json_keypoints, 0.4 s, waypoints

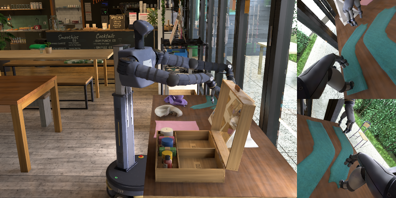R 578 224 61, -1 0 -100, 50 86 0, 52, tips 14 14 124, 24 80 125, 6 80 125, -10 40 66, -21 39 60. L 603 517 44, 0 0 -100, -56 83 0, 52, tips 15 -13 124, 24 -80 125, 7 -80 125, -10 -40 66, -22 -39 60. Base. Camera 1181 -1864 743, -47 83 -30, 87 49 -2
{"right": {"points": [579.0, 223.3, 181.2, 560.4, 192.6, 61.2, 596.4, 254.4, 61.2], "thumb": [14.5, 13.8, 124.1], "index": [24.1, 80.2, 125.0], "middle": [6.3, 80.5, 125.2], "ring": [-9.8, 39.8, 65.7], "little": [-21.0, 39.2, 59.8]}, "left": {"points": [603.0, 517.6, 164.0, 582.8, 547.2, 43.9, 623.3, 487.8, 44.0], "thumb": [15.1, -13.3, 124.1], "index": [23.6, -79.9, 125.1], "middle": [6.5, -80.5, 124.9], "ring": [-10.0, -40.3, 66.1], "little": [-21.7, -39.2, 59.9]}, "base": [0.0, 0.0, 0.000]}

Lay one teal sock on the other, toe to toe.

{"right": {"points": [585.1, 235.0, 164.6, 567.4, 204.6, 44.4, 603.2, 266.3, 44.7], "thumb": [14.6, 14.6, 124.1], "index": [24.1, 79.5, 125.0], "middle": [6.2, 80.6, 125.2], "ring": [-9.9, 40.0, 65.0], "little": [-21.1, 39.2, 59.5]}, "left": {"points": [602.6, 517.3, 164.2, 582.2, 547.2, 44.2, 623.2, 487.7, 44.2], "thumb": [14.9, -13.6, 124.1], "index": [23.6, -79.2, 125.0], "middle": [6.6, -80.6, 124.8], "ring": [-9.9, -40.4, 65.9], "little": [-21.4, -39.3, 59.3]}, "base": [0.0, 0.0, 0.001]}
